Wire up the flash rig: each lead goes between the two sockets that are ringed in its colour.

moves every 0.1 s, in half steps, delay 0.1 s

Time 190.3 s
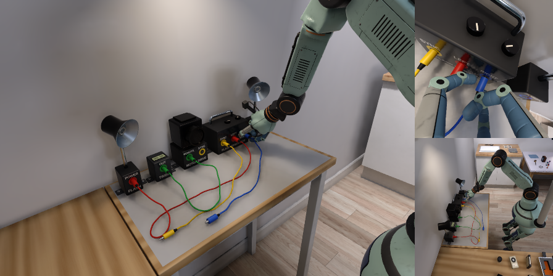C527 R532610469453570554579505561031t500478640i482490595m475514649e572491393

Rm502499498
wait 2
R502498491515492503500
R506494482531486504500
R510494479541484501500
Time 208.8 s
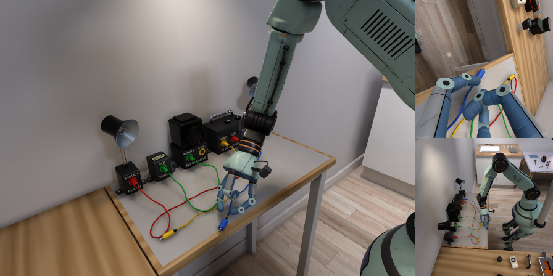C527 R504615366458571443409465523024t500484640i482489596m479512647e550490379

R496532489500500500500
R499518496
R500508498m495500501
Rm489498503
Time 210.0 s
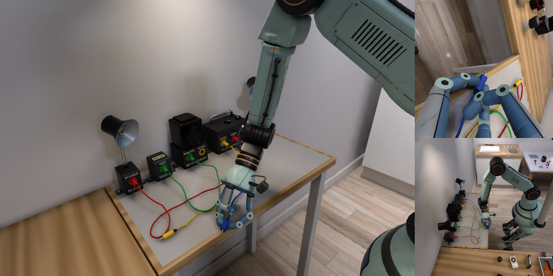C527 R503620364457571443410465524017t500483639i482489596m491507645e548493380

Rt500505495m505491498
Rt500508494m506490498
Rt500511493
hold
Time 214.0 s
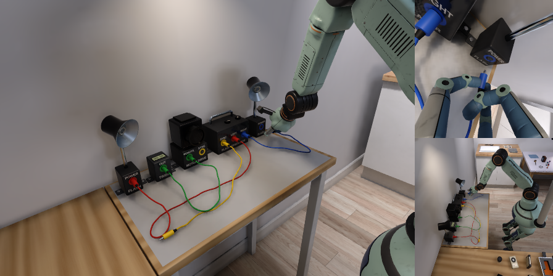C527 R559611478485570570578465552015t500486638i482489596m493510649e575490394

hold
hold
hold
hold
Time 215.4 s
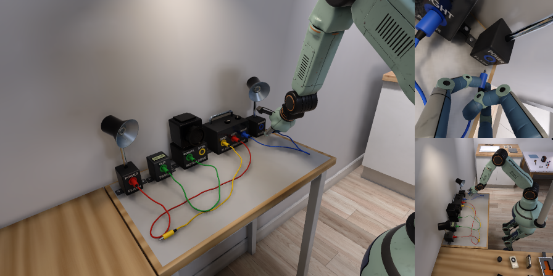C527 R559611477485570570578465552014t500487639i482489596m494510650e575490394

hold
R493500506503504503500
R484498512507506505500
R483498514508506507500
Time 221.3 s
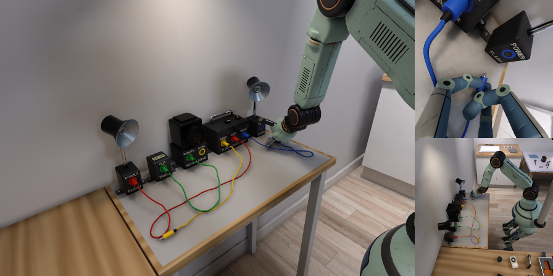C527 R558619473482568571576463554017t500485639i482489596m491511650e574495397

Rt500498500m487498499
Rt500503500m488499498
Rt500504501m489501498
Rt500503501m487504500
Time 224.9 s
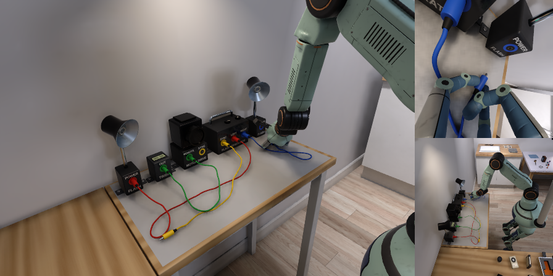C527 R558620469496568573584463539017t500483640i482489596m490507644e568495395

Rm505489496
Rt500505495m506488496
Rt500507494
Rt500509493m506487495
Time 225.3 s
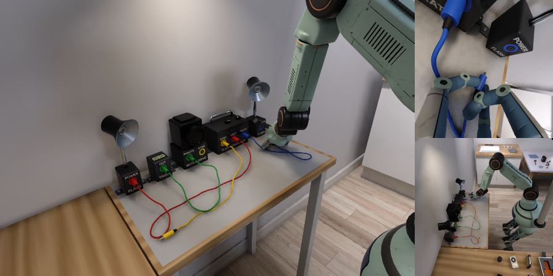C527 R557620469496568573584463539016t500483638i482489596m492506645e568495395

Rt500512492
hold
hold
R501482506500496500500
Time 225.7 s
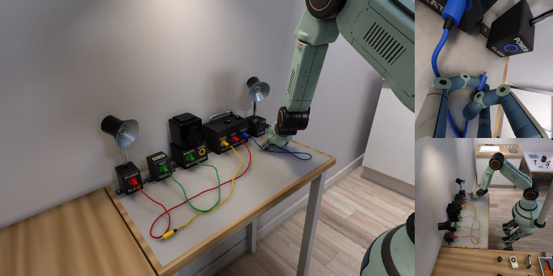C527 R557620469496568573584463539015t500484637i482489596m492507645e568495395

R503464512498492498500
R503462526496484499500
R504468538493480497500
R502478540493480495500
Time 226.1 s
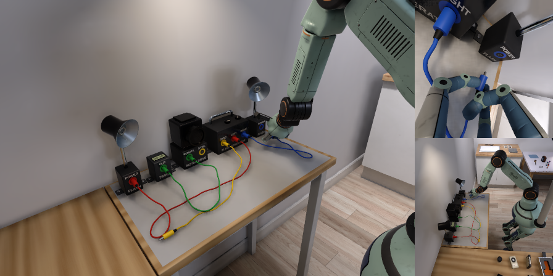C527 R558613474490571570579463549016t500484637i482489596m491507646e572491393

R499488533495484497500
R498496519
R499498506500496500500
hold
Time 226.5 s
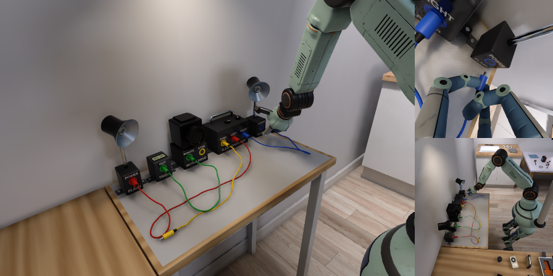C527 R557611479486572568575463555016t500484637i482489596m491507646e575491394

R500500500
R498500502
R493500508500502500500
R486500513
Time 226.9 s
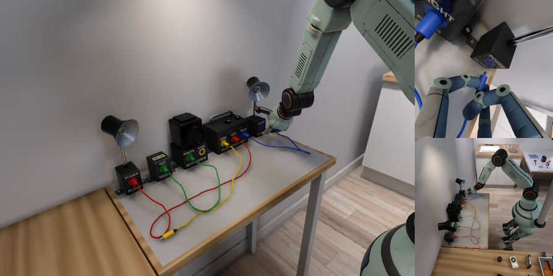C527 R557611480486572568575463555016t500484637i482489596m491507646e574491394

R485500515502502500500
R489498515502502500500
hold
R498500502
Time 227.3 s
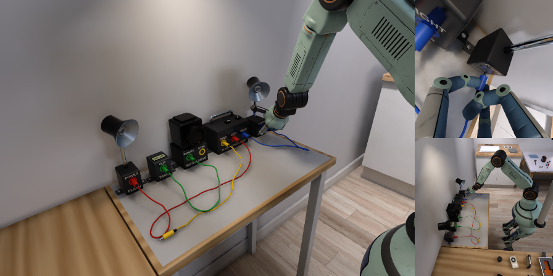C527 R555611482487572568575462554016t500484637i482489596m491507646e573492394

hold
hold
R498500498500502502500
R498498498
R497498503
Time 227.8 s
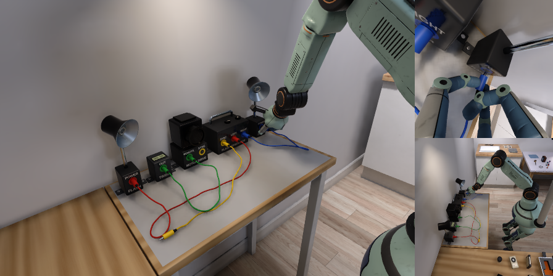C527 R554611482487571569576463553016t500484637i482489596m491507646e573492394

R493500508
R493500508
R493500508
R495498507
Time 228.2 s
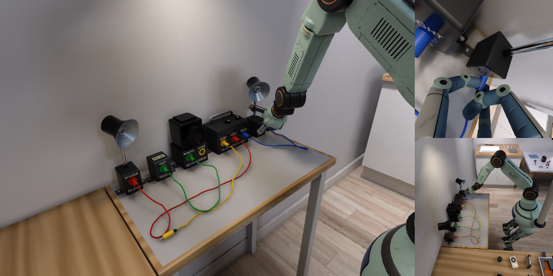C527 R553611483487572568576463553016t500485636i482489596m491508646e572493395

hold
R497498507
hold
hold
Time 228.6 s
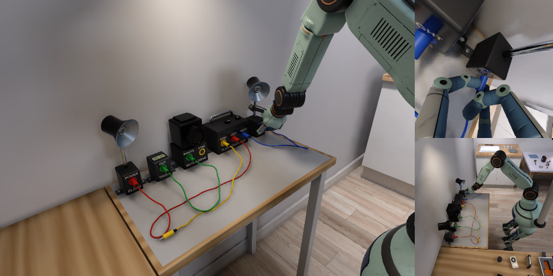C527 R553611483487572568576463553016t500485636i482489596m491508646e572493395

R496498509502498500500
R495496513
R497496513
R496498511
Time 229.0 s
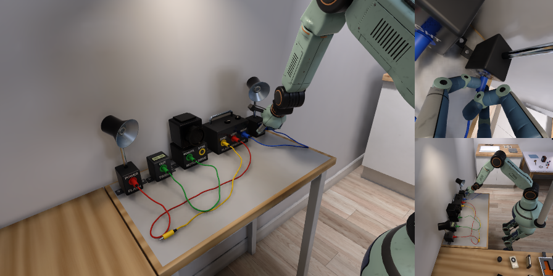C527 R553611484486572568576463554016t500486635i482489596m489507647e572493395

hold
R498498509t500500504
Rt500502504
Rt500504503m509487494
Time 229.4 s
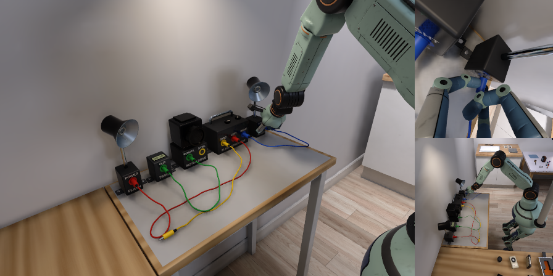C527 R553611485486572569576463554017t500484638i482489596m488504647e572493395

R497500507502500500500t500508499m510488494
Rt500498501m497500499
Rt500494500m492506499
R500500508t500490499m493508499
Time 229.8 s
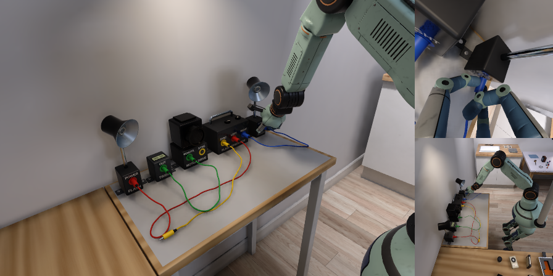C527 R552610485486571569575462554021t500482639i482489596m484506647e572493395

Rt500487498m494509498
Rt500497499m493506499
Rt500504501m496502500
Rt500507501m498500501
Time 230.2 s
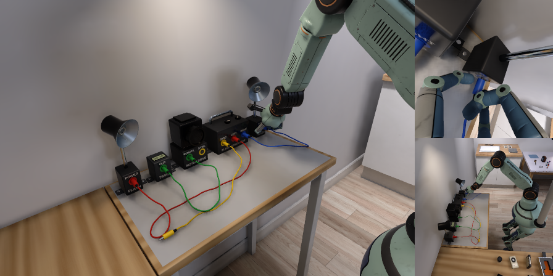C527 R552610486486571569575462554032t500475638i482489596m477514646e572494395

Rt500505501m500499501
Rt500502501
hold
Rt500500501
Rt500502498
Rt500501500
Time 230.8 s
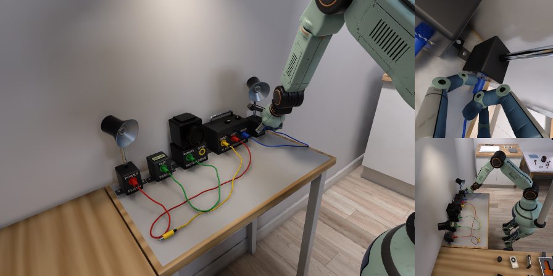C527 R552610486486571569575462554029t500479640i482489596m477513647e572494395

R502500498502498502500t500502498
R508496488517488504500t500502496
R511492477531478510500t500500497
R512492471538472514500t500499497
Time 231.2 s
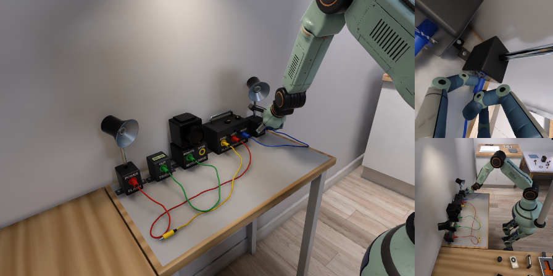C527 R553610484481565574573459555028t500482637i482489596m477513647e574494396

R514492468541468520500t500500501
R516492468542466524500t500500502
R516492470540466524500t500500503
R515494472534470523500t500499503
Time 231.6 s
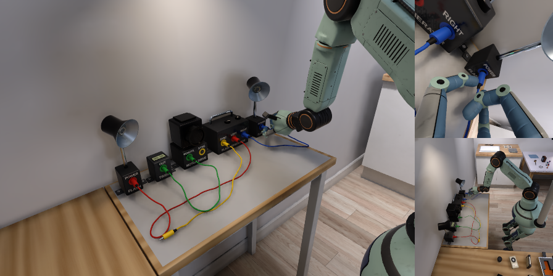C527 R555607478455537582566453558028t500481637i482489596m477513647e583502403

R511494477527476521500
R508496488517486513500
hold
hold
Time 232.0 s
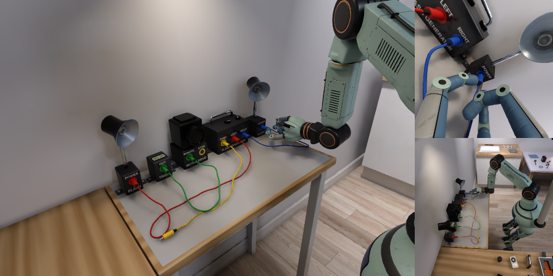C527 R557605473441518578564451559029t500480640i482489596m477513647e589509408

hold
hold
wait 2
R500502502
hold
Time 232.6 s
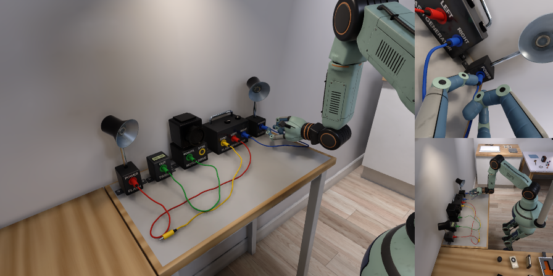C527 R557605474441517578564451559029t500480640i482489596m477513647e589509408

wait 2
Rt500503500i503502512m502499500
Ri507505516
Ri508505517
Rt500501501i510506516
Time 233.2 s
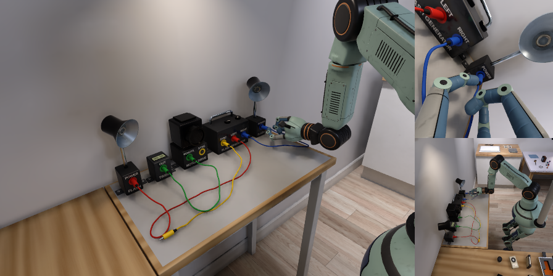C527 R557605474441517578564451559025t500482640i484491605m478513647e589509408

Ri511506515
Ri512507514
Ri514508513
Ri515509512
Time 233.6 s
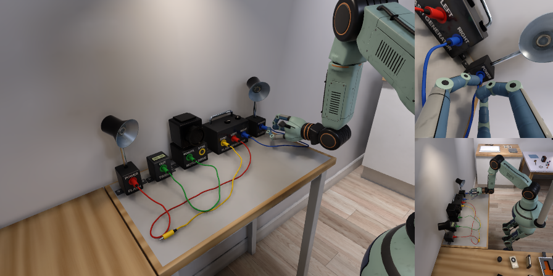C527 R557605474441517578564451559013t500483641i499499626m479512647e589509408

Ri512507510
Ri509505508
Ri506504506
Rt500498502i505503506
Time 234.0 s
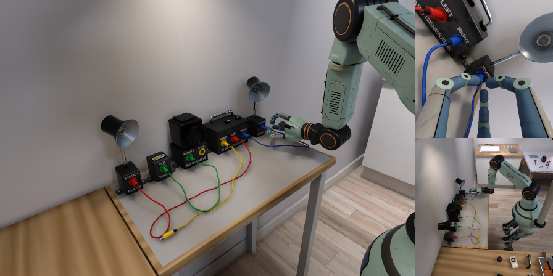C527 R557605474441517578564451559020t500483641i512507637m479512647e589509408

Rt500493505i505503505
Rt500493505i505503505
Ri505503504
R500500498
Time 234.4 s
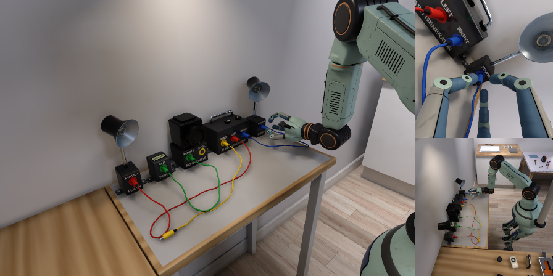C527 R557605474441517578564451559030t500477646i519511645m479512647e589509408

hold
hold
hold
R510518508t500504500i496498500m504498500
R519536512
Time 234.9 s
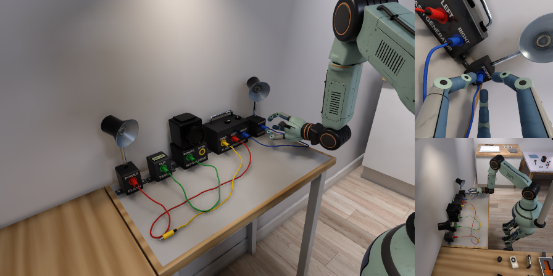C527 R557605474441517578564451559033t500476646i521513646m479512647e589509408

R514530509t500504500i496498500m504498500
R503514505t500504500i496497500m504497500
Rt500504500i496497500m504497500
Rt500504500i496497500m504497500
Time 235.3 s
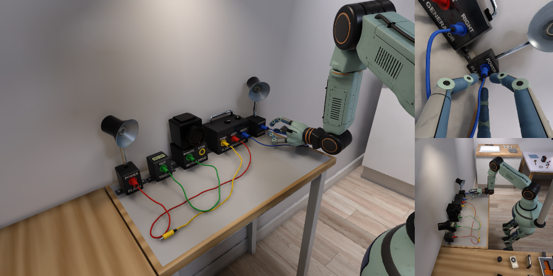C527 R560611476440517578564451559023t500481646i517510646m483510647e591515410

Rt500504500i496498500m505498500
Rt500504500i496498500m505498500
Rt500504500i496498500m505498500
Rt500504500i496497500m505497500
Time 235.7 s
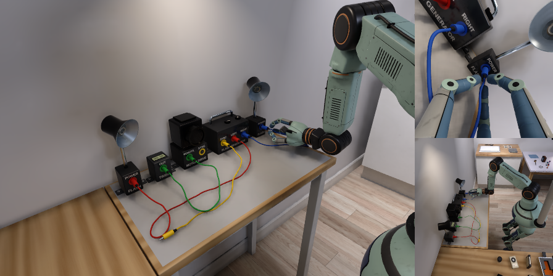C527 R560611476441517578564451559011t500487646i512507647m489507647e591515410

Rt500504500i496497500m505497500
R498500502t500504500i495497500m505497500
R497500503t500504501i495498500m505497500
R495498503t500505500i494497499m506496499
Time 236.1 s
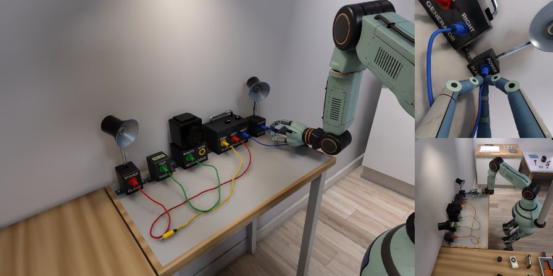C527 R559611476441518578564451559002t500490647i509504647m493504647e591515410

R493500504t500506500i493497499m502499499
R491502506t500502499i492496498
R488502511t500510495i488493493m513492493
R489500515t500523486i473484479m529483479
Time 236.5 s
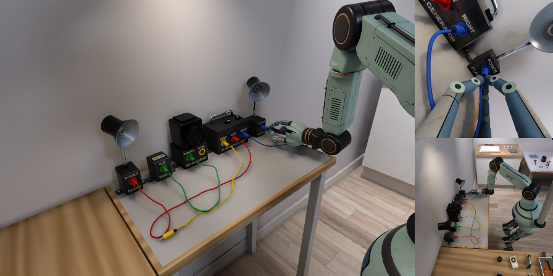C527 R559611476441518579564451559001t500491649i506504648m493504648e590515410

R489500515t500534476i463479463m539477462
R487500517t500536473i461477458m540476457
R485502517t500535473
R487500517
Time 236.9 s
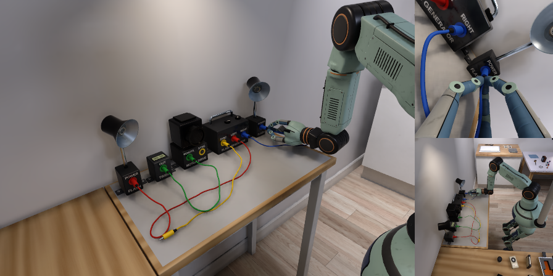C527 R558611477441518578564451559000t500493647i506504648m496504648e589515410

Rt500534474i461477459
Rt500531478i464479465m536478464
Rt500527481i468481471m532480470
Rt500524485i472483477m528483476
Rt500521487i474485480m525484479
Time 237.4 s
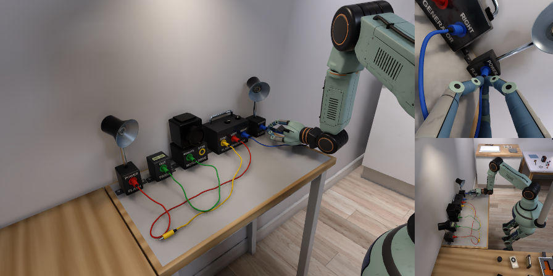C527 R558611477441518578564451559000t500492647i506504648m496504648e589515410

R490498510t500514491i482489486m517489486
R493498508t500500497i498498495m501498495
R495500505t500490499i509505499m490505499
R500498500t500489500i511506500m488506500
R508488482498496498500t500489501i512507501m487507501
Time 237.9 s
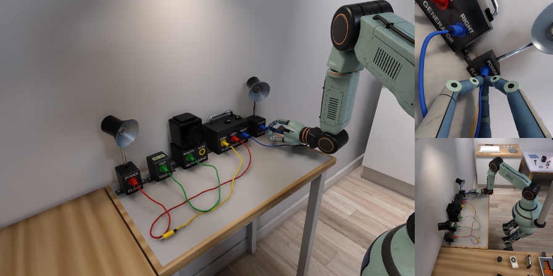C527 R557611477441518578564451559007t500487646i509505645m491505645e589515410

R516476460493490495500t500496501i506504501m493504501
R497458447485480487500i502501500m498501500
R469448441477470480500t500501500i499500500m501500500
R451458433479466480500
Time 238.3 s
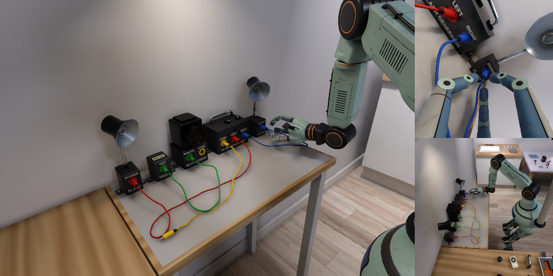C527 R558606470436525573557451567024t500480647i517510646m482510646e592506407

R441474425486468483500
R436486422489472486500
R436490422492474490500
R436492420494474489500
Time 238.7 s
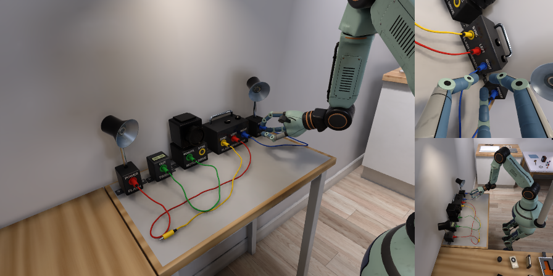C527 R546600454426541553534454582022t500481647i516510646m483510646e588491397

R436492420494472489500
R436492420494474489500
R436492420494474489500
R436494420496474491500
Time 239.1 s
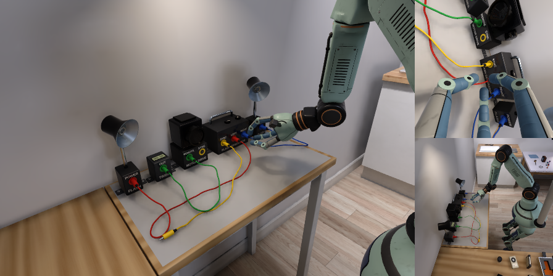C527 R530599434421551535512457589022t500481647i516510646m483510646e579482387

R436496422496474491500
R436498422496474493500
R436500420499474494500
R438504419499474494500
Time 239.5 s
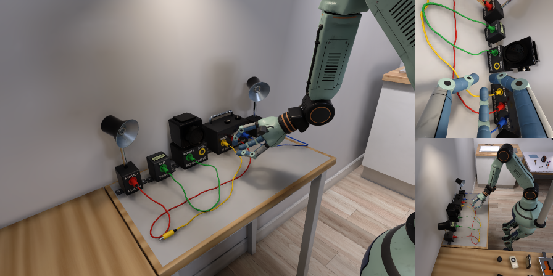C527 R518598419420556521494458591022t500481647i516510646m483510646e573479382

R438504419499474496500
R436504420500474498500
R436506422500474498500
R436506420500474498500
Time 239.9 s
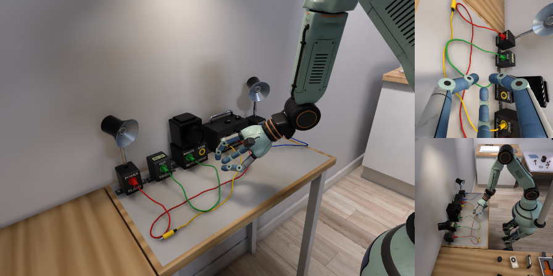C527 R502599398419559503474459587022t500481647i516510646m483510646e563478375

R438506419500476498500
R439510423499476496500
R438514421499472496500
R441524425501470494500
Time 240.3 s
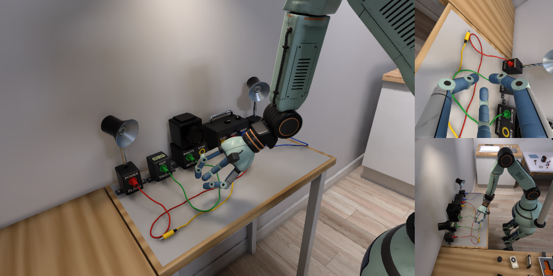C527 R490601383421560491459460582022t500481647i516510646m483510646e556479371

R445534434502468491500
R459540450504470489500
R473538469504478489500
R487524486503488493500
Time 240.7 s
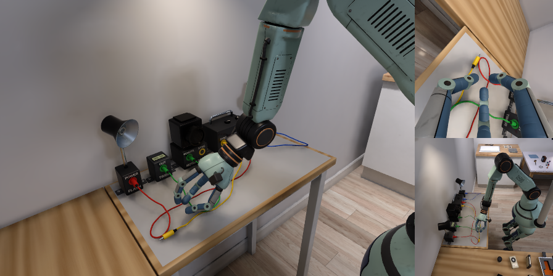C527 R478609367430567473438462569022t500481647i516510646m483510646e544485368

hold
hold
hold
Rt500498500i491495501m497501501
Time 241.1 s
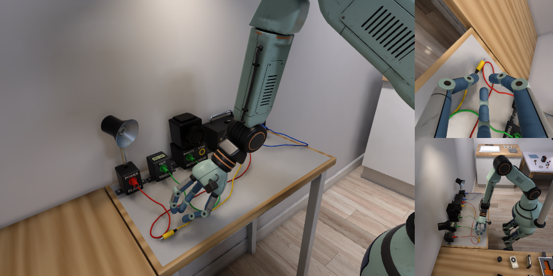C527 R477611366432568472435463566022t500481647i516510646m483510646e544486368

Ri482489489m497501500
Rt500499500i482489489
Ri483490488m499501500
Ri485491485
